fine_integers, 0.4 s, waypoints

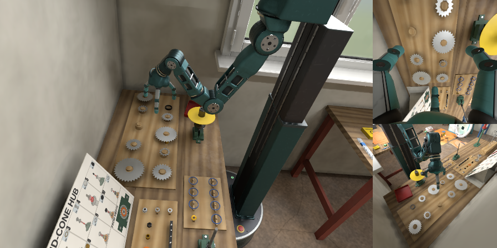R 471 -32 246, -1 0 -100, -85 53 1, 138, tips 0 -77 153, 67 39 152, -67 38 153. Base. Camera 403 877 914, -6 -75 -66, -99 -1 11
47121,-3223,24633,15240,-27420,-78,13771,0,-7725,15274,6695,3866,15240,-6660,3845,15250,0,0,0

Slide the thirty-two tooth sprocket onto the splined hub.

46789,-3219,24802,15257,-27456,-47,13781,0,-7728,15274,6721,3892,15231,-6689,3873,15240,1178,4,44
